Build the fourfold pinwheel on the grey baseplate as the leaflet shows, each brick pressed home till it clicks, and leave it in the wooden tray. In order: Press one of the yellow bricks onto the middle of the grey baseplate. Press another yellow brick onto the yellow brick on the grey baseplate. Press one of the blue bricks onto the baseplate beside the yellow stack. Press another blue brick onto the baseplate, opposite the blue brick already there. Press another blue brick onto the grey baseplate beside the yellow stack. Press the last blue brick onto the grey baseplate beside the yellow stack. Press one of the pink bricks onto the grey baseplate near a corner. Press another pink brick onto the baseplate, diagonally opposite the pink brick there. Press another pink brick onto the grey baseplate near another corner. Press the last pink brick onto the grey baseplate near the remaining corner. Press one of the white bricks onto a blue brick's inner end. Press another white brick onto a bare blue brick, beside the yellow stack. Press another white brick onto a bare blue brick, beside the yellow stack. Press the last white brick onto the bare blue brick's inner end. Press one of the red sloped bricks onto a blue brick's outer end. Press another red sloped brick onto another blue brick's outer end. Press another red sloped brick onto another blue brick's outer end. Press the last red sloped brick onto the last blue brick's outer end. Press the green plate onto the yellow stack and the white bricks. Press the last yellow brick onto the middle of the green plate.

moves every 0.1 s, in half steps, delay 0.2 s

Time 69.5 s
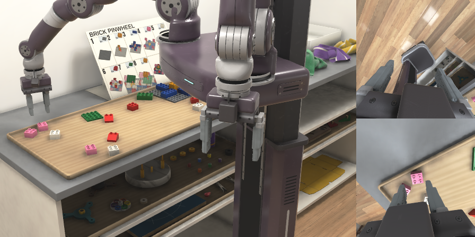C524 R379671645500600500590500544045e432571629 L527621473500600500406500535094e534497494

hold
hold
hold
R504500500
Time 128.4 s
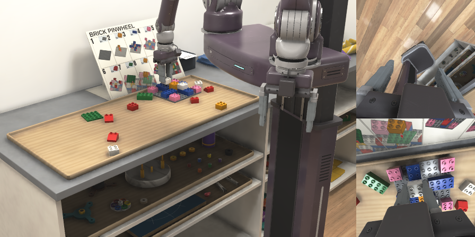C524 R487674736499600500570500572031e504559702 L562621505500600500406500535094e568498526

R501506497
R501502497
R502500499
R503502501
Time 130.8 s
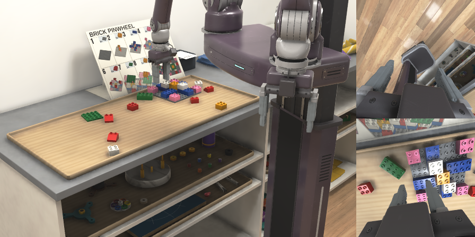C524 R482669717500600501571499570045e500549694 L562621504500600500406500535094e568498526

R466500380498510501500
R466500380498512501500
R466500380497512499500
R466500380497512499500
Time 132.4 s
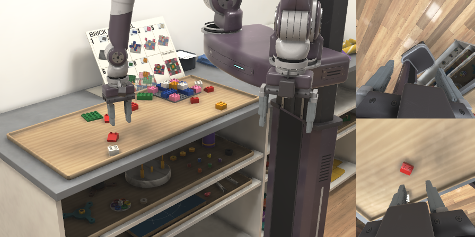C524 R452669616500600501591499541045e473545623 L561621504500600500406500535094e568498526

R482536439498502501500
R493538474
R501524493
hold
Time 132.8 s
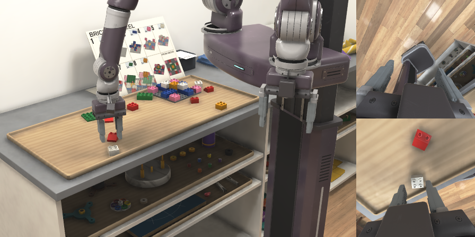C524 R447675599500600502592499539045e472553610 L561622504500600500406500535094e568498526

hold
R501498502
hold
hold
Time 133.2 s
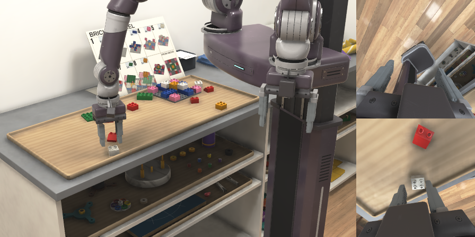C524 R447677598500600501592500539045e472556609 L562621504500600500406500535094e568498526

R502500504
R503500505
R502498504
hold
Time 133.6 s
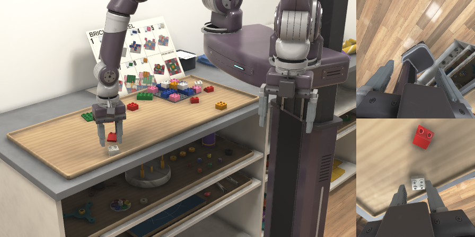C524 R447678599500600501592500539045e472556609 L561621504500600500406500535094e568498526

hold
hold
R506514503497510499500
R511528503497516499500
R508530502500512500500
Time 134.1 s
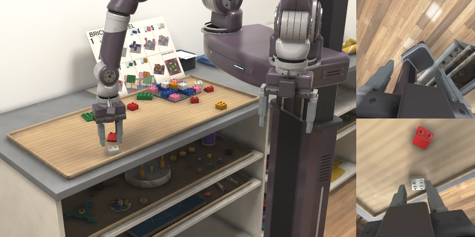C524 R447678599500600500593500538045e472556610 L561621504500600500406500535094e568498526

R505524502
R503514501
hold
hold
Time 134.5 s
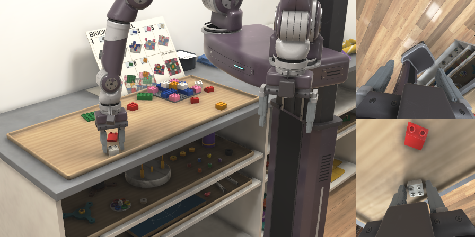C524 R449684599500600500595500531045e471561609 L561621504500600500406500535094e568498526

hold
R501498502500500500460
R501498502500500500460
R501498502498500501460
R501498502498500501490
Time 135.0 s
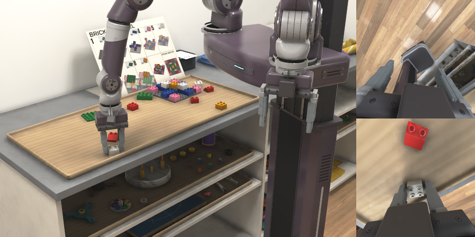C524 R448684599500600500595500531030e471562609 L561621504500600500406500535094e568498526

R501484502500500500490
R503458505500500500490
R510436526500504500500
R521426559500508500500
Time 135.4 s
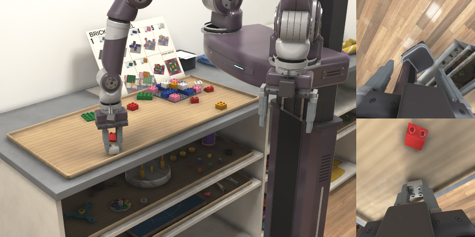C524 R448682599500600500595500531031e471561610 L561621504500600500406500535094e568498526

R533436589502514499500
R541460612502520499500
R544484622501524497500
R546496625501528497500
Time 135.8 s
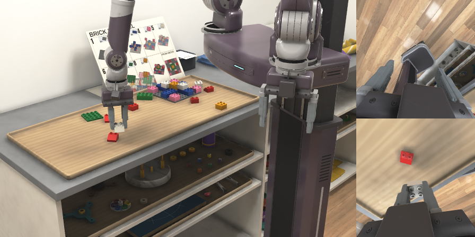C524 R454668613499600499597501524031e473546618 L562622504500600500406500535094e568498526

R546498625502530499500e512492592
R549500626503532501500e516494596
R551500627504532498500e518498600
R551500627502532499500e530500600 Le500498496
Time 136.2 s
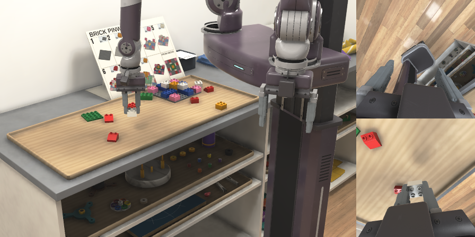C524 R462667639500600499600500503031e476542637 L561621504500600500406500535094e568498526

R551500625502532499500e536500599
R548500624502532499500e540500597
R551502625502530499500e542502593
R549500626502530499500e550506587 Le499500503
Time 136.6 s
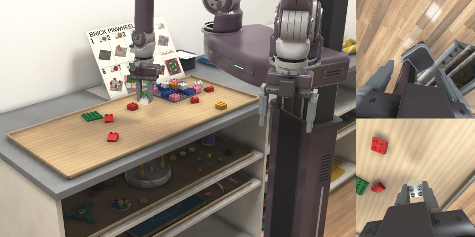C524 R472667666500600499598500479031e484541658 L561621504500600500406500535094e568498525

R550498623502532499500
R549498626504532498500
R548500624504532498500
R548500624502532499500
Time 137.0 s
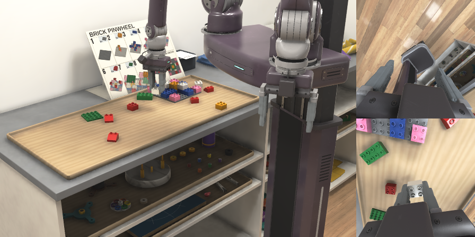C524 R481667692499600499591500458031e494543677 L562621505500600500406500535094e568498526

R548498624502530499500
R547498623504526498500
R546502621504522498500
R545506615502516499500
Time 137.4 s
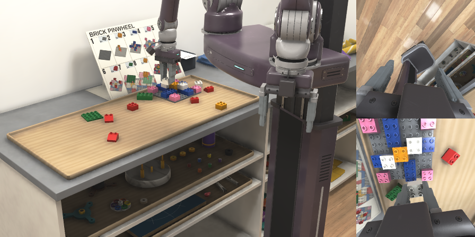C524 R491667718499600499579500438031e505546691 L562621505500600500406500535094e568498526

R537512592502510499500
R522520556
R511520528
hold
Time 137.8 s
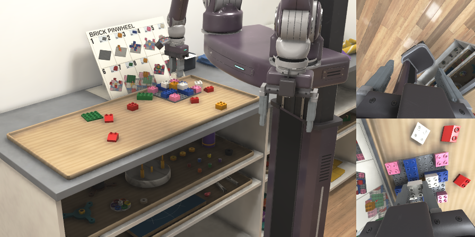C524 R499669740500600499572499431031e512555702 L562621505500600500406500535094e568498526

hold
R502498499
hold
R499504498
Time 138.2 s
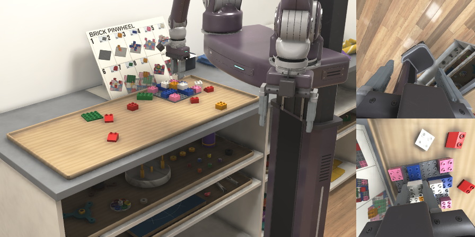C524 R500671742500600500572500431031e513558704 L562621505500600500406500535094e568498526

R498510496
R497514495
R497516495
R497516495
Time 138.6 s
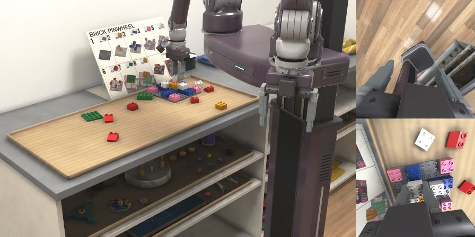C524 R500673742500600500572500431031e513560704 L562621505500600500406500535094e568498526

R498512496501500502500
R499508498
hold
R500500500
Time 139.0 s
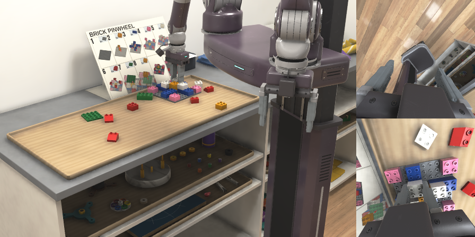C524 R499677742500600500572500431031e513562704 L562621505500600500406500535094e568498526

R501500497
R503506496
R502516499
hold
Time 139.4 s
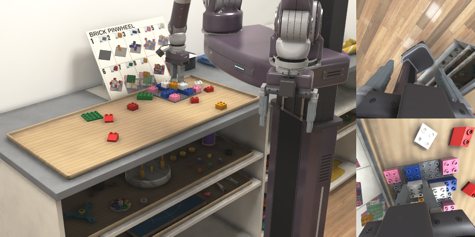C524 R499677742499600500572501431031e513563704 L562621505500600500406500535094e568498526

R500504500
R502500499
hold
hold
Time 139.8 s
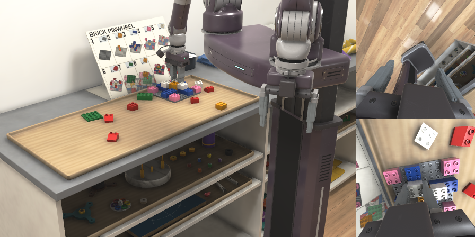C524 R499678742499600500572501431031e513564704 L562621504500600500406500535094e568498526

hold
R502500499500500500510
R502500499500500500507
hold
hold
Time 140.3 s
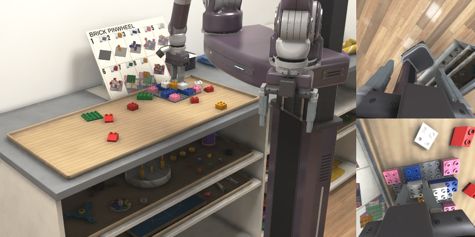C524 R499678742499600500572501431031e513564704 L562621504500600500406500535094e568498526

R502484499
R504462500
R523456508500512500500
R550468520500530500500
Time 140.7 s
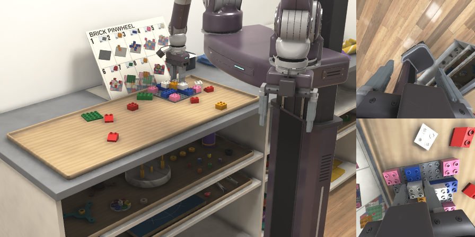C524 R499677742499600500572500431038e513563704 L562621505500600500406500535094e568498526

R567486531500550500500
R574498535499566498500
R571506534499572498500
R561514528500570500500
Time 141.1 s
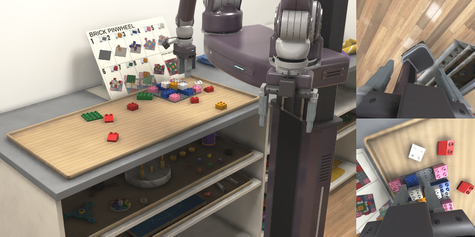C524 R508671746499600500556501417038e519558705 L562621504500600500406500535094e568498526

R543522520500554500500
R523528508502528499500
R507524501502510499500
R501512497
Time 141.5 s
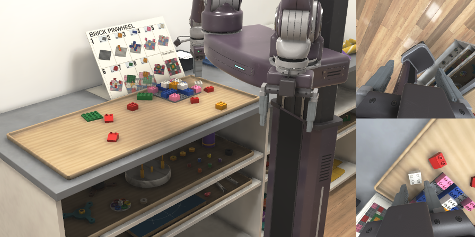C524 R521674753499600499510500401038e527563709 L562621505500600500406500535094e568498526

hold
hold
hold
hold
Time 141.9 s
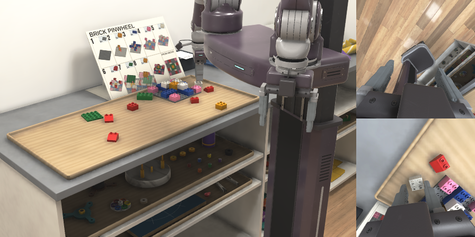C524 R522678753500600500506500400038e528567709 L562621505500600500406500535094e568498526

hold
R500496496
hold
R498498496
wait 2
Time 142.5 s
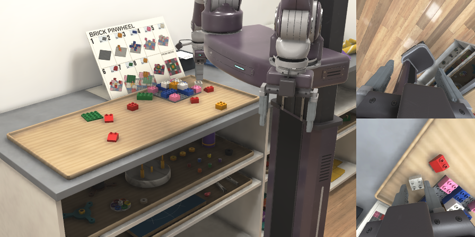C524 R522677753500600500506500400038e528566709 L562621505500600500406500535094e568498526

R495514496500494500507
R492528493500488500500
R494530494
R498524496502496499500
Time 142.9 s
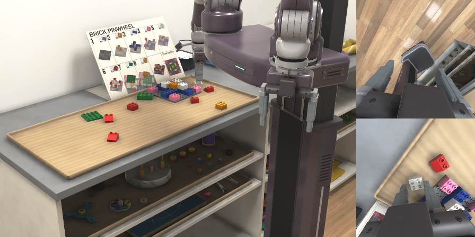C524 R522679752500600500508500400042e527567709 L562621505500600500406500535094e568498526

R499512498
hold
hold
hold
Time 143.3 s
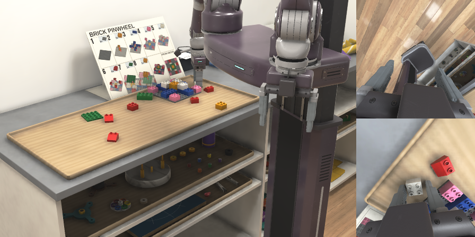C524 R521684752500600500512500401045e527572709 L562621505500600500406500535094e568498526

R499498498500500500460
R499498498500500500460
R501498497500500500469
hold
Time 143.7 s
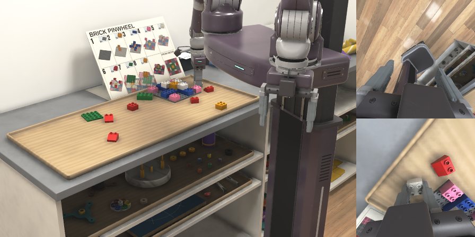C524 R521684752500600500512500401031e527572709 L562621505500600500406500535094e568498526

R499484498
R495458496500498500500
R480432481500486500500
R456420453500464500500
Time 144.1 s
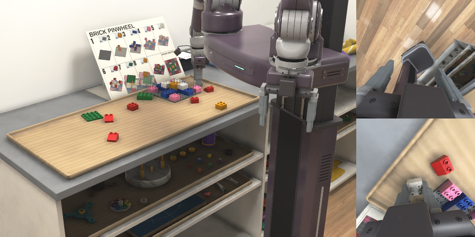C524 R521682752500600500512500401031e527571709 L562621505500600500406500535094e568498526

R434432429497448499500
R416460414497442499500
R409486409497440499500
R411502409498440501500
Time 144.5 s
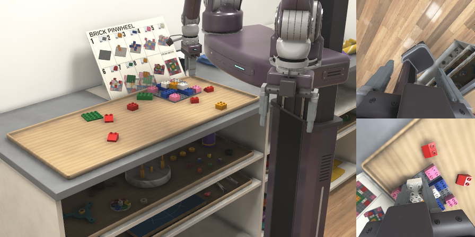C524 R510668741500600501539501408031e521554704 L562621504500600500406500535094e568498526

R429512425498452501500
R456522453498474501500
R479522475
hold
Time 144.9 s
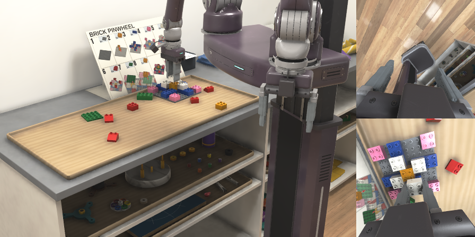C524 R494669725500600501570500429031e508549696 L561621504500600500406500535094e568498526

R498502496
R499498498
hold
R502502499
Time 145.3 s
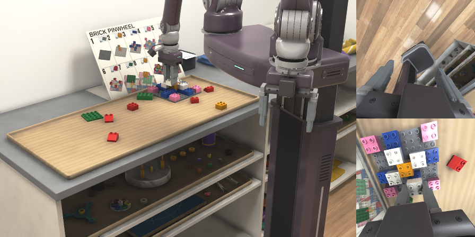C524 R492671723500600500572500430031e506551696 L562621505500600500406500535094e568498526

R503512501500498500500
R503518501
R503518501
R503516501
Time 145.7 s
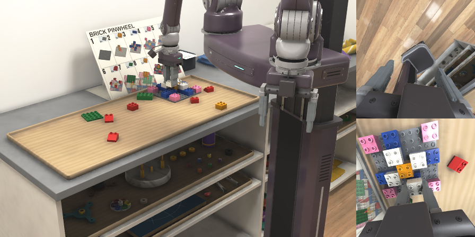C524 R492673723500600500572500431031e506553696 L562621504500600500406500535094e568498526

R503512501
R502508499
hold
R501500497
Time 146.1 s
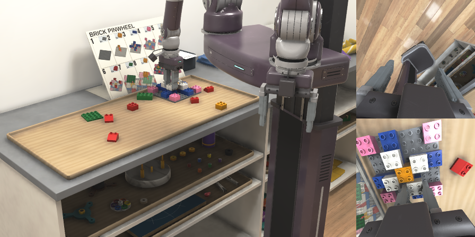C524 R493677723500600500572500431031e506556697 L562621505500600500406500535094e568498526

R500500500
R500506500
R499514498
R501514497
R501504497
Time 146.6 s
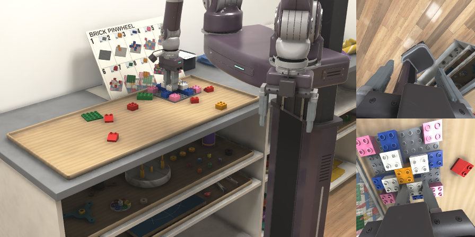C524 R493677723500600500572500431031e506557698 L562621504500600500406500535094e568498526

R501500497
R501498497
hold
hold
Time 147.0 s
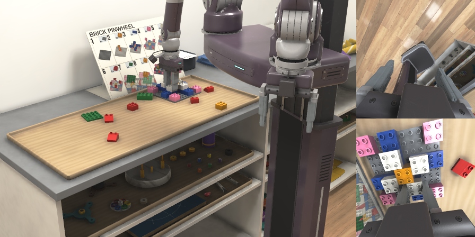C524 R493678723500600500572500431031e506557698 L562621505500600500406500535094e568498526

R501498497500500500510
R502498499500500500507
hold
hold
R499486498
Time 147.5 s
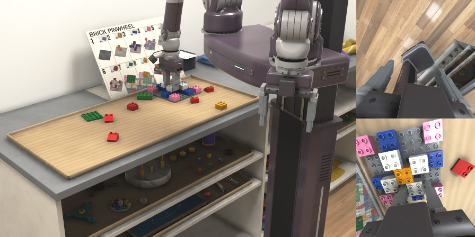C524 R493678723500600500572500431039e506557698 L562621505500600500406500535094e568498526

R497462495
R485458469
R464476426500498500500
R448492394500492500500
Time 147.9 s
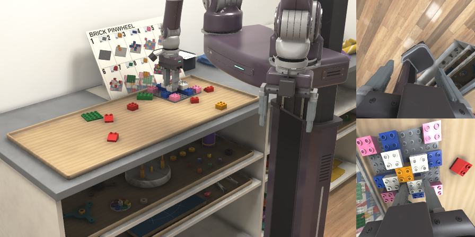C524 R493674723500600500572501431038e506554697 L562621505500600500406500535094e568498526

R444498382498486501500
R443500380497482499500
R444500382497478499500
R444500382498476501500
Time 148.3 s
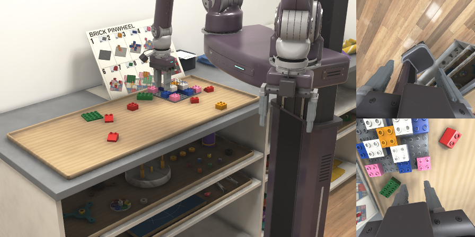C524 R483671704500600501576501435038e497548686 L562621504500600500406500535094e568498526

R444498382498478501500
R444498382498478501500
R443498380498476501500
R443500380498476501500
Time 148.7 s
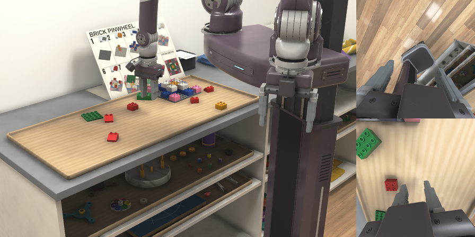C524 R471671679500600501586500448038e484546670 L562621504500600500406500535094e568498526

R443500380498478501500
R442498381498478501500e479508404 Le499500498
R443498380498476501500
R447504383496478502500
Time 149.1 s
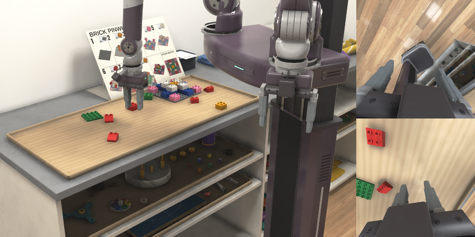C524 R459672654500600501593500463038e475546650 L561621504500600500406500535094e568498526

R448510389496484500500
R459518413497490499500
R476526447
R489524476
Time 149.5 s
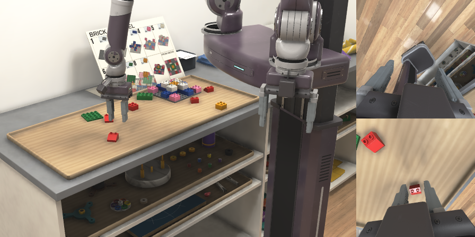C524 R448673629500600501597500478038e471550632 L561621504500600500406500535094e568498526

R495512491
hold
hold
hold
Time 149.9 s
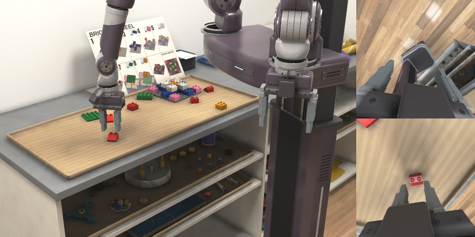C524 R444677622501600500598499480038e469555626 L561621504500600500406500535094e568498526

hold
R503500501
R505500504
hold
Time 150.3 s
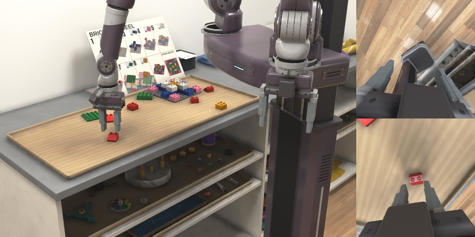C524 R444677622500600500598500480038e469555627 L561621504500600500406500535094e568498526

hold
hold
R504514503498498501507
R506530503499496503500
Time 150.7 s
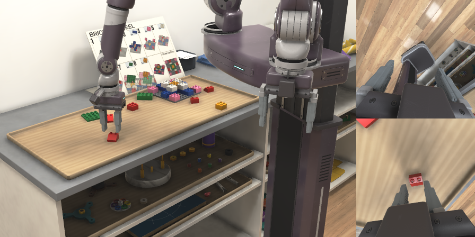C524 R445677622500600500598500480038e469555627 L561621504500600500406500535094e568498526

R506532503
R503524501
R503512501500500500500
hold
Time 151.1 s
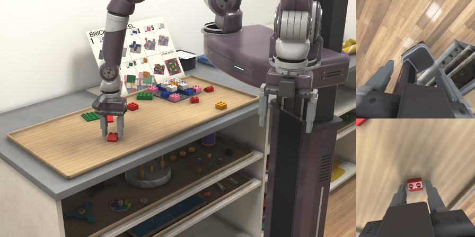C524 R445683623500600500598500481045e469560627 L561621504500600500406500535094e568498526

hold
R500498500500500500460
R500498500500500500460
R503498501500500500470
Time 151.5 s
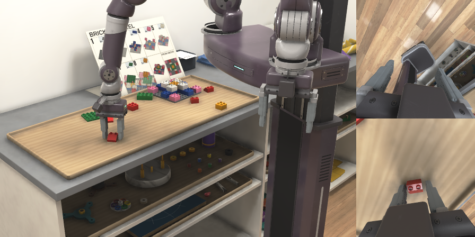C524 R445684623500600500598500481042e468561627 L561621504500600500406500535094e568498526

hold
R503494501
R502474504
R507452512
R520440541500504500500
